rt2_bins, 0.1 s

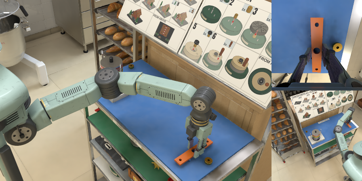R 641 -497 41, 0 0 -100, -21 -98 0, 31. Camera -110 -838 962, 59 50 -63, 65 -76 0

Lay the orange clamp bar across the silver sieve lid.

0 128 129 132 128 128 129 255
